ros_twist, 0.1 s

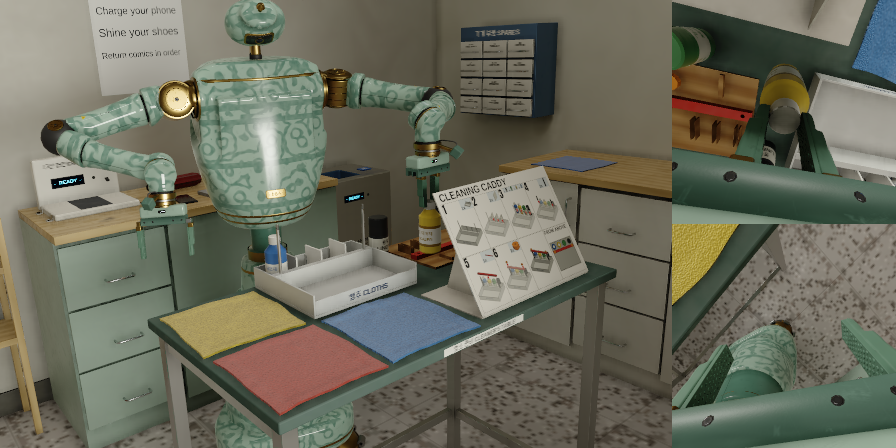R 273 -332 114, 16 -4 -99, -29 -96 0, 110. L 487 307 207, 0 1 -100, 27 -96 -1, 29. Base. Camera 1879 -486 610, -90 35 -27, 37 93 -5

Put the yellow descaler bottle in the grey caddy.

right_twist: {linear: {x: 0.000, y: 0.000, z: 0.000}, angular: {x: 0.00, y: 0.00, z: 0.00}}
right_gripper: {position: 0.110}
left_twist: {linear: {x: -0.010, y: -0.045, z: 0.070}, angular: {x: 0.00, y: 0.00, z: 0.00}}
left_gripper: {position: 0.000}
cmd_vel: {linear: {x: 0.000, y: 0.000}, angular: {z: 0.00}}
